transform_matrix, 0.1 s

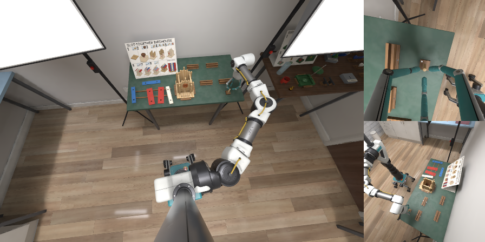R 660 -579 84, 0 0 -100, -89 45 0, 28, tips 0 -20 199, 18 10 199, -17 10 199. Base. Camera 101 -23 996, 35 -7 -93, -21 -98 0
matrix: -0.453 -0.892 0.001 0.660 -0.892 0.453 -0.003 -0.579 0.002 -0.002 -1.000 0.084; gripper: 0.028; thumb: 0.000 -0.020 0.199; index: 0.018 0.010 0.199; middle: -0.017 0.010 0.199
base: 0.000 0.000 0.000

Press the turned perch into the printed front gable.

matrix: -0.452 -0.892 0.000 0.660 -0.892 0.452 -0.001 -0.581 0.001 -0.001 -1.000 0.070; index: 0.019 0.010 0.199
